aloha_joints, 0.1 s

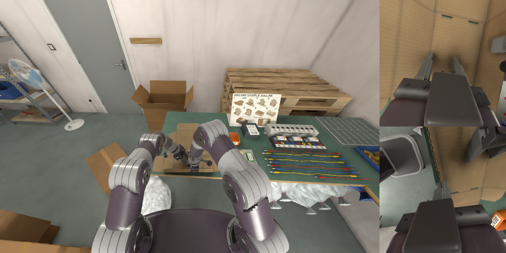R joints -26 41 28 95 -13 12 -52, 418 -26 56, 10 0 -100, 100 1 10, 3. L joints -5 56 42 48 52 43 -126, 521 26 20, 1 -54 -84, -100 0 0, 48. Torso joints 841. Base. Camera 20 1 840, 71 0 -70, 0 -100 0
[-0.095, 0.983, 0.731, 0.842, 0.903, 0.747, -2.204, 0.51, -0.450, 0.719, 0.485, 1.655, -0.218, 0.201, -0.915, 0.03, 0.841, 0.000, 0.000, 0.000]

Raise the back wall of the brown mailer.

[-0.098, 1.001, 0.732, 0.831, 0.909, 0.736, -2.210, 0.51, -0.446, 0.742, 0.470, 1.647, -0.175, 0.216, -0.958, 0.00, 0.839, 0.000, 0.000, 0.000]
